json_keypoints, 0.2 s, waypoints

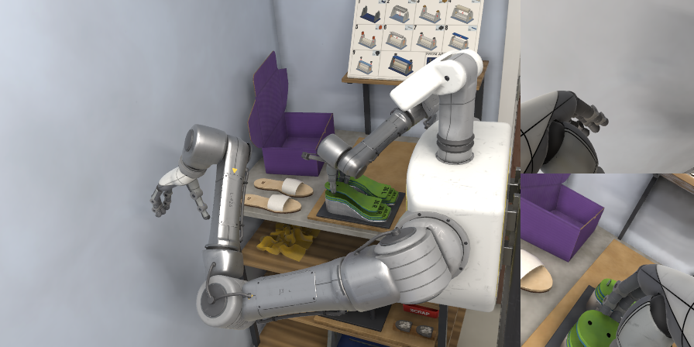R 458 -477 117, 14 -3 -99, -2 -100 2, 36, tips 14 24 134, 26 76 135, 7 77 136, -11 75 131. L 674 35 354, 0 0 -100, -100 0 0, 104, tips 9 10 133, 25 -112 135, 6 -113 135, -11 -113 131. Base. Camera -33 951 1119, 40 -75 -52, -91 -38 -14
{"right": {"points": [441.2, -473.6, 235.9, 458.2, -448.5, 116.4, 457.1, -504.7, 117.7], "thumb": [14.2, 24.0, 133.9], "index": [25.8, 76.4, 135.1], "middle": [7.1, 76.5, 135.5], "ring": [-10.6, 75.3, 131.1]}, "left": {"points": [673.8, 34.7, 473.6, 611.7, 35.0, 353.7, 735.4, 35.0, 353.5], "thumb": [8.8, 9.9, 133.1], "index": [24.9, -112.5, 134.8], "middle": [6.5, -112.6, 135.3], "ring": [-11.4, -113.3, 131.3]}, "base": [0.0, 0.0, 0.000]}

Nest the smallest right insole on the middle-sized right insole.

{"right": {"points": [443.4, -472.0, 233.0, 457.2, -454.8, 113.0, 456.4, -498.0, 114.6], "thumb": [8.4, 42.2, 128.9], "index": [24.6, 66.4, 132.9], "middle": [6.7, 71.5, 133.9], "ring": [-10.5, 73.4, 130.6]}, "left": {"points": [673.6, 35.1, 473.7, 611.6, 35.2, 353.8, 735.3, 35.2, 353.6]}, "base": [-0.1, -0.1, 0.000]}
